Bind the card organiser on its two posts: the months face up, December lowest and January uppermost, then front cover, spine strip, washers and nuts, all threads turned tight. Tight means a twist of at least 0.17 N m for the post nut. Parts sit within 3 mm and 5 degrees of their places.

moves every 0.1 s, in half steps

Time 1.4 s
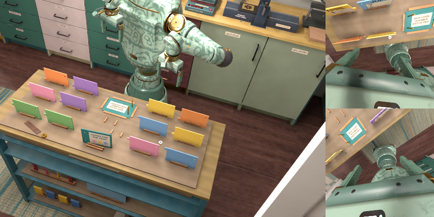C546 R451709576500600501422500563110e396661621 L524730523500600500423500564110e586704537

R497502498 L492498497
R499498497 L493492496e522466518
R499486497e510470511 L493480496e520460517
R500474500e512452515 L494468499e519450519
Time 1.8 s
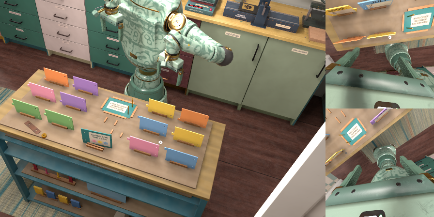C546 R451707576500600500422500563110e396659622 L524729523500600500423500564110e587702538

R500462500e514442518 L494458499e521442520
R499450497e516436519 L495448497e515440517
R498450496500500500500e516438519 L495446497e517442518
R498458496e513444517 L497456498e519442519
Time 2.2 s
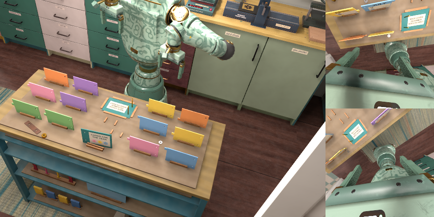C546 R451697577500600500422499563110e399648625 L524718524500600500423500564110e586693538

R498466496e510450514 L497464498e522446521
R498466496e510450514 L497464498e522446521
R498464496e510448514 L496462495e521444520
R499464497e510448514 L496462495e522444521
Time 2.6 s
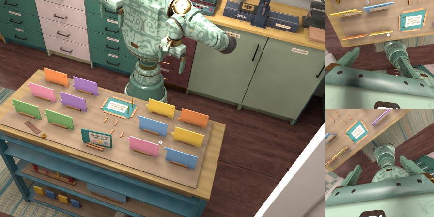C546 R451687577500600500422499563110e400639627 L524709523500600500423500564110e586685538

R498464496e509448513 L497462498e522444521
R498462496e509446513 L497460498e523442519
R498458496e509442515 L496456495e523438519
R498460496e510444514 L496458495e523438519
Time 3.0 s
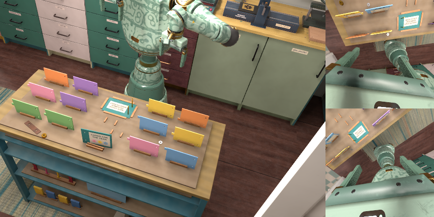C546 R451679577500600500422500563110e402629628 L524701523500600499423501564110e586675539

R497468493e507450511 L497466498e525444520
R497478493e504458509 L495478497501500498500e527450521
hold
hold
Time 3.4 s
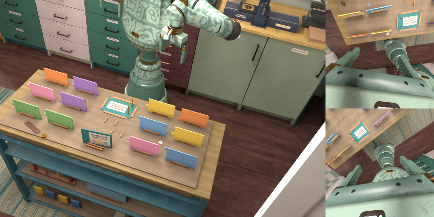C546 R451674577500600500422499563110e403623628 L524696524501600500423501564110e586667539

hold
hold
hold
hold
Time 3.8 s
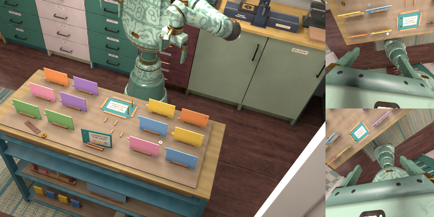C546 R451674576500600500422500563110e403623628 L524696524501600500423501564110e586667539

L498500496 B502501503
B507502509
B512503515
B516505520
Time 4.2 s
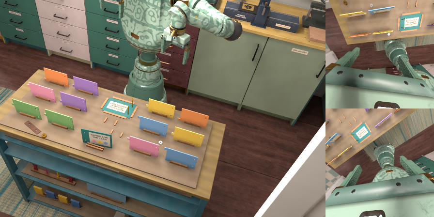C546 R451674572500600500420500561110e402623623 L527696521501600500421501561110e588667539

B520506525
B524507530
B526508534
B528510536
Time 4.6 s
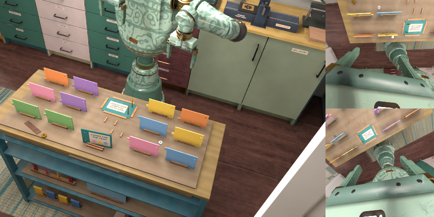C546 R455674557500600500415500553110e401623605 L534696514501600500415501553110e593667537

B530510538
B531510539
B532510538
B531510537
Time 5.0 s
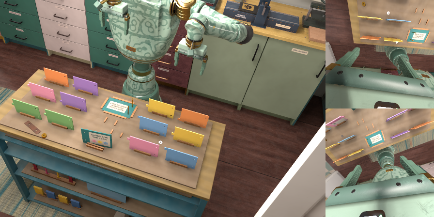C546 R459675535500600501409500542110e402623581 L544696502502600501410501543110e602667538

B527509535
B524508532
B520506528
B517505523
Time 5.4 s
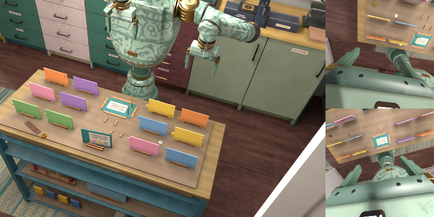C546 R468674525500600500406499534110e405622561 L555695499501600500406501534110e610666539

B514504517
B510503512
hold
hold
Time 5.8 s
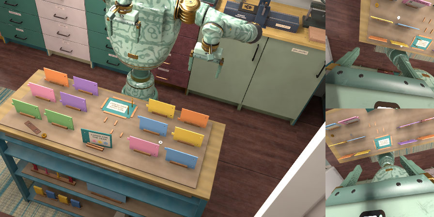C546 R470674521499600500405499531110e406622554 L558696498501600500405501532110e612666539

hold
hold
hold
hold
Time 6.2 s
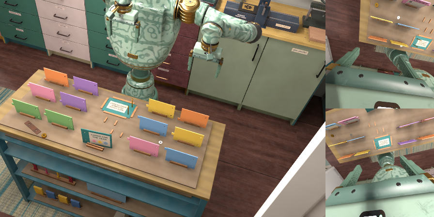C546 R470674521500600500405500531110e406622554 L557695498501600500405501532110e612666539

hold
R499502502
hold
hold
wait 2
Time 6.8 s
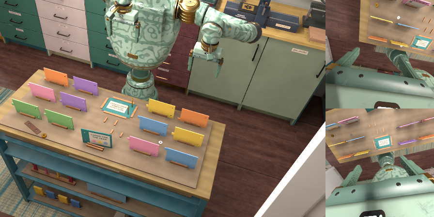C546 R470674521500600500405500531110e406622554 L557695498501600500405501532110e612666539

R505504503500500496500
R513504506504500490500
R520506510505500484500e491506499
R528506512508500476500e486508500
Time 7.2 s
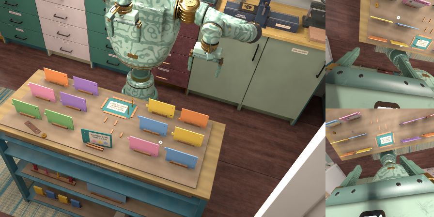C546 R473675522506600503405505531110e405624553 L557695498501600500405501532110e612666539

R535504515509502470500e482518496
R543500518513504464500e475526494
R548494521517506458500e474530493
R555484522520510453500e471536494
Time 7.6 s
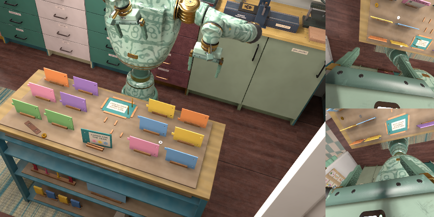C546 R480675525528595510409523534110e400629552 L557695498501600500405501532110e612666539

R559472523524514447500e467538496
R557458522527518441500e464544497
R553442514532524437500e459554498
R545426504537528433500e458560500
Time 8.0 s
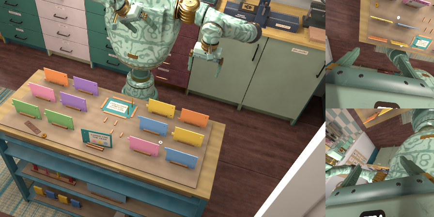C546 R494665530570569521433551554110e393639551 L557695498501600500405501532110e612666539

R533412492543532430500e456558506
R517402477552538429500e457564509
R493400458558542430500e458566511
R468402438565544430500e459566517
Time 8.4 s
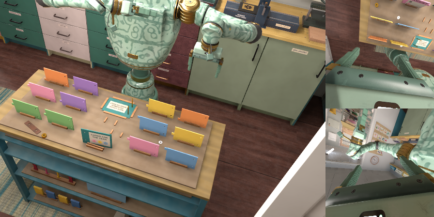C546 R499647526596525515474550582110e384652552 L557695498501600500405501532110e612666539

R443414417571546431500e457570523
R419436400577548433500e464572524
R396464388581550435500e460572534
R377498383586550438500
